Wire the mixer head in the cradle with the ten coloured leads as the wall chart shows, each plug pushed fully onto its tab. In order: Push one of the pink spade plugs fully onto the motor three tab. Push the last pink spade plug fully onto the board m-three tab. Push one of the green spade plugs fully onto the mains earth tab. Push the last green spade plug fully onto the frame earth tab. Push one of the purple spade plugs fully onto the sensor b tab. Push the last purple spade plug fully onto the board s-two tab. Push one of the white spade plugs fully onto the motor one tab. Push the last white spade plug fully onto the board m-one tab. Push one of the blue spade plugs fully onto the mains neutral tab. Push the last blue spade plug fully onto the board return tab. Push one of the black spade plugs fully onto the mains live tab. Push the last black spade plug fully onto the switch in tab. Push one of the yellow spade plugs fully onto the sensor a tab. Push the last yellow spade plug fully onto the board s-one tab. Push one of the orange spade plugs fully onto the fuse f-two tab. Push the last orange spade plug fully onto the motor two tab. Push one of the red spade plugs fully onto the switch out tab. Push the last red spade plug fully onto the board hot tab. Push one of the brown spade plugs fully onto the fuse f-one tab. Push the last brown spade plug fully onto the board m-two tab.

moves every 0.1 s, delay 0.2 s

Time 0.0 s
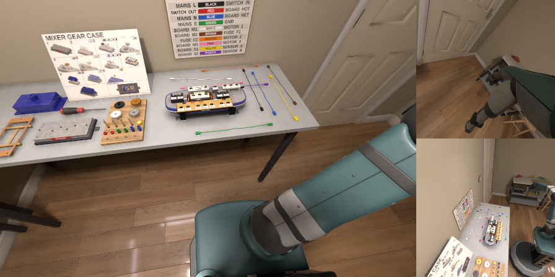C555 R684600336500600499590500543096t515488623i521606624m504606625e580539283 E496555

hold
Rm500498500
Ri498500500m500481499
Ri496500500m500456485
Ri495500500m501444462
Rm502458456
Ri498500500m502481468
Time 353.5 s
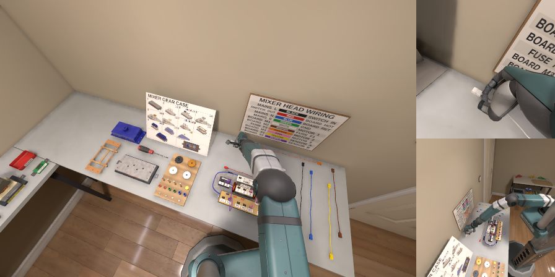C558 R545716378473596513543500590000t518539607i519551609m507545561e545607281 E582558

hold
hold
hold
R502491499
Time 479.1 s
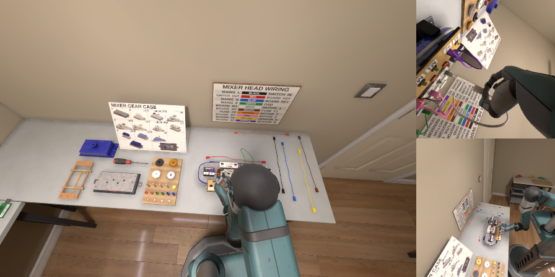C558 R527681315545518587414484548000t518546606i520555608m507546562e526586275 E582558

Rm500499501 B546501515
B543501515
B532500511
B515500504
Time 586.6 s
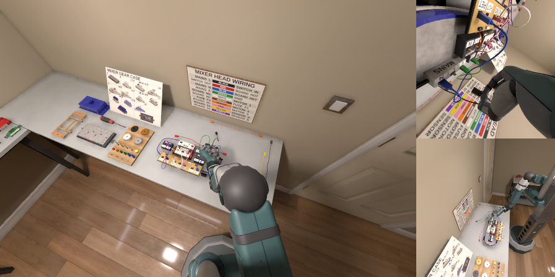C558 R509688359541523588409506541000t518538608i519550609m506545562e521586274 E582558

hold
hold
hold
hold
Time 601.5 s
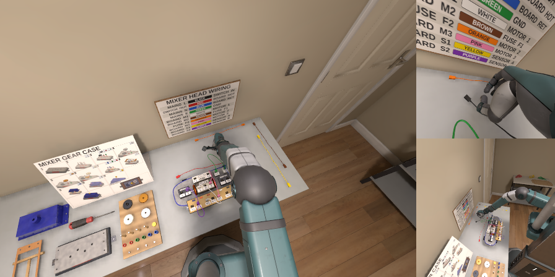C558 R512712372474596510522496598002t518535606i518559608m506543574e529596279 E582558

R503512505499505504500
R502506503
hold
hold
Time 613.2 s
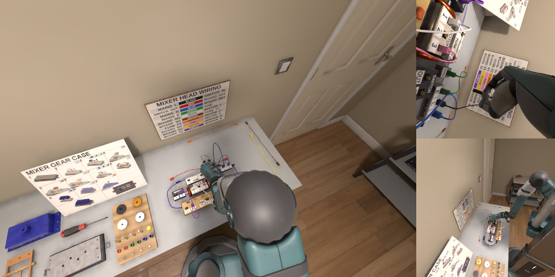C558 R512682331539553576411498546000t518544607i519556608m506546562e522565263 E582558

R501499499 B526498432
B523499439
B519499451
B514499464
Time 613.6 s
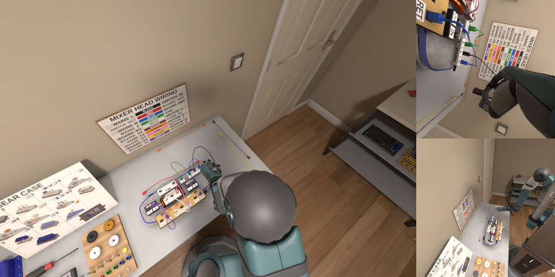C558 R511682331539553576411498546000t518544607i519556608m506546562e522565263 E582558

R499500500 B508500481
R499500500 B504500496
R497500500 B504500505
B508500510
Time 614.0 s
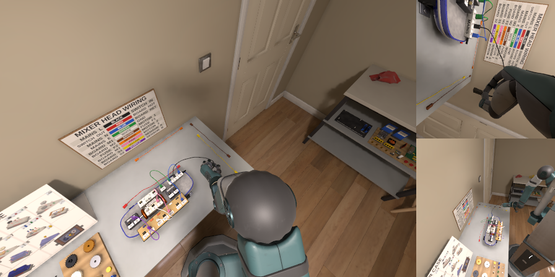C558 R511682331538553576411498546000t518544607i519556608m506546562e521565263 E582558

B514500515
B519500519
B524500524
B528500529
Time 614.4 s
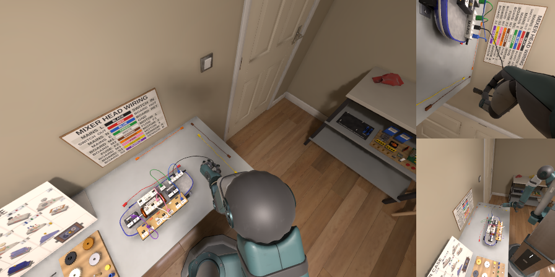C558 R511682331538553576411498546000t518544607i519556608m506546562e522565263 E582558

R500500499 B532501534
B536501538
B540501541
R500500500500500500500 B544502544
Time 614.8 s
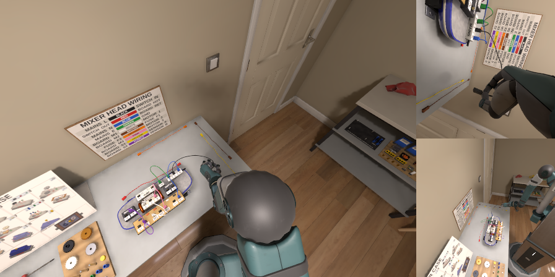C558 R511682331538553576411498546000t518544607i519556608m506546562e522565263 E582558

B549502549
B552502551
B555503555
B558503559
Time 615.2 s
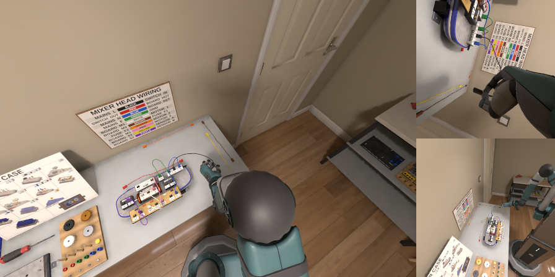C558 R511682331538553576411498546000t518544607i519556608m506546562e522565264 E582558

R499500500 B561504561
B564504563
B567504566
R500500500 B569504567
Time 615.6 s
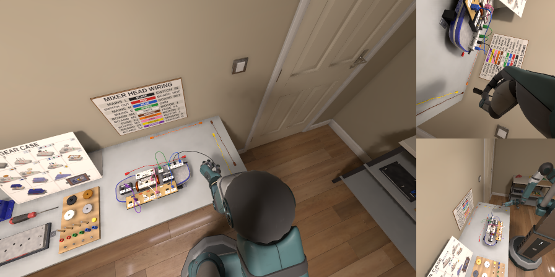C558 R511682331538553576411498546000t518544607i519556608m506546562e522565264 E582558

B571505571
B572505572
B574505572
B575506573
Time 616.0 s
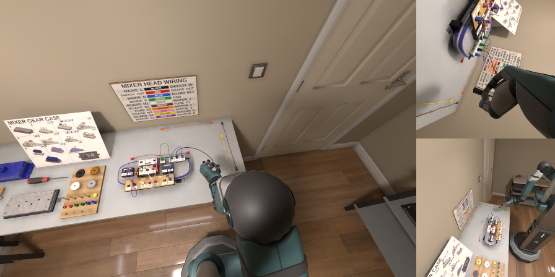C558 R511682331538553576411498546000t518544607i519556608m506546562e524565264 E582558

B576506575
R499500500 B576506574
B576506574
B576506574
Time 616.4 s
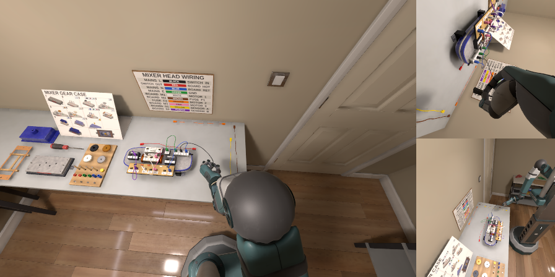C558 R511682331538553576411498546000t518544607i519556608m506546562e522565264 E582558

B576506574
B575506573
B574506572
B574505570
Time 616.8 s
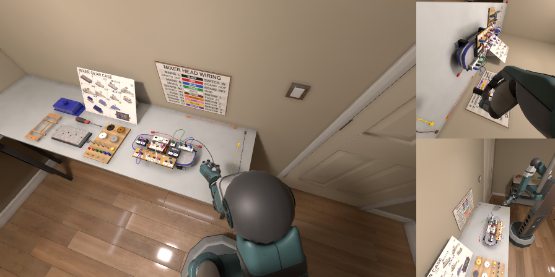C558 R511682331538553576411498546000t518544607i519556608m506546562e522565264 E582558

B572505569
B570505569
B568505568
B565505563
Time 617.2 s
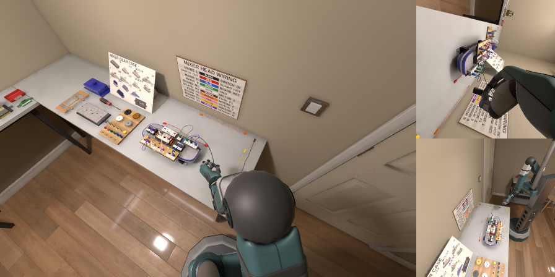C558 R511682331538553576411498546000t518544607i519556608m506546562e521565264 E582558

B563505561
B560504557
B557504553
B554503550
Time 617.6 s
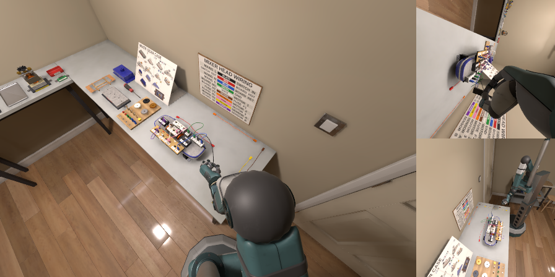C558 R510682331538553576411498546000t518544607i519556608m506546562e523565264 E582558

R500500500 B551503546
B547502542
B543502538
B539502534
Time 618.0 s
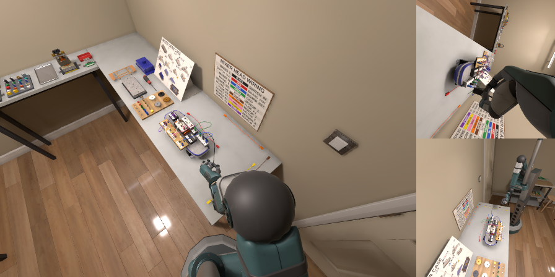C558 R511682331538553576411498546000t518544607i519556608m506546562e522565263 E582558

B534501531
B530501525
R500499500 B526501522
B522501518
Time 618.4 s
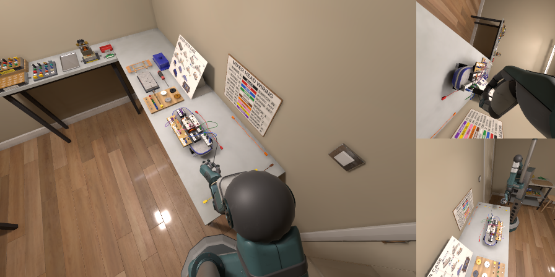C558 R511682331538553576411498546000t518544607i519556608m506546562e521565263 E582558

R501500500 B517500513
B513500509
B508500506
hold
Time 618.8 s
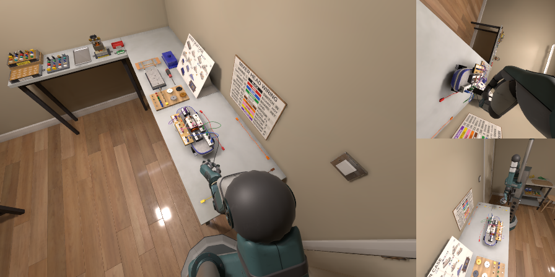C558 R511682331538553576411498546000t518544607i519556608m506546562e522565263 E582558

hold
hold
hold
hold
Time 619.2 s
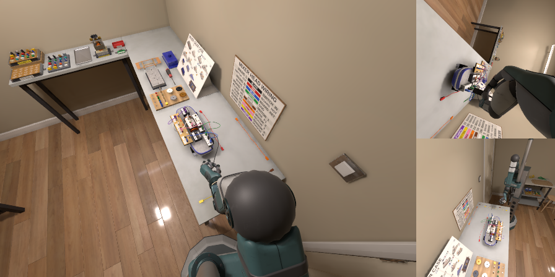C558 R511682331538553576411498546000t518544607i519556608m506546562e522565263 E582558

hold
hold
hold
hold
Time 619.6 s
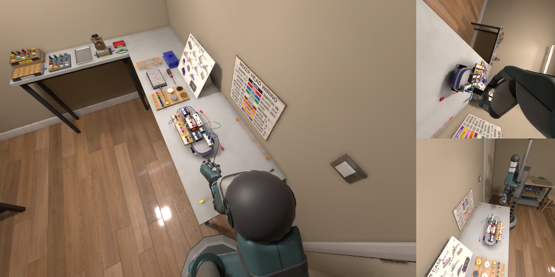C558 R511682331538553576411498546000t518544607i519556608m506546562e522565263 E582558

R496500509
R492501521
R487502533500499500500
R483503542
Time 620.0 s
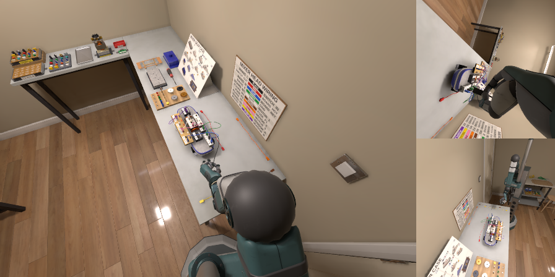C558 R510682334538553576411498546000t518544607i519556608m506546562e521566264 E582558

R480502549500499500500t502515489i503486491
R479502552500499500500t503518487i504483489
R478503553500499500500t504520484i505481486
R478503552500499500500t504523482i505479484
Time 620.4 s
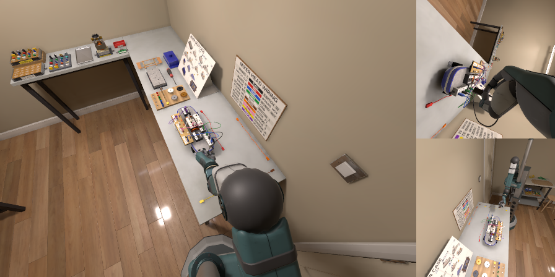C558 R504683350537553576411498545000t518544607i519556608m506546562e520571267 E582558

R479504548500499500500t505525479i506477482
R481505542t506526477i506476480
R484506535
R487506528t506526477
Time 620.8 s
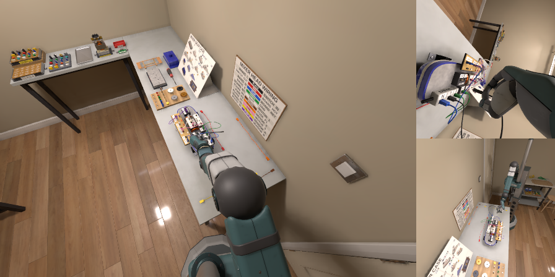C558 R496685372537553576410499544000t517544607i519555608m506546562e518582272 E582558

R491506519
R493505513
Rt506525478i506476481
R498500501500500500500t505522482i505479484m500500499
